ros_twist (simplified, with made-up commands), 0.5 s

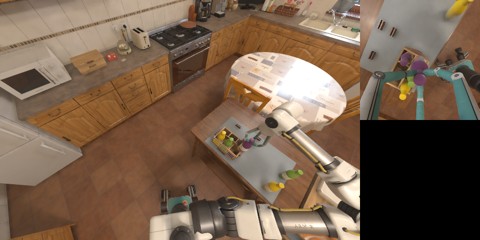R 373 -490 289, -1 1 -100, -56 83 1, 18, tips 0 -15 198, 12 8 199, -15 9 199. Base. Camera 139 -20 980, 54 -6 -84, -13 -99 -1

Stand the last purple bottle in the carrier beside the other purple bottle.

twist: {linear: {x: 0.010, y: 0.019, z: -0.005}, angular: {x: 0.00, y: 0.01, z: 0.00}}
gripper: {position: 0.026}
thumb: {thumb_x: 0.000, thumb_y: 0.000, thumb_z: 0.000}
index: {index_x: 0.000, index_y: 0.000, index_z: 0.000}
middle: {middle_x: 0.000, middle_y: 0.000, middle_z: 0.000}
cmd_vel: {linear: {x: 0.000, y: 0.000}, angular: {z: 0.000}}
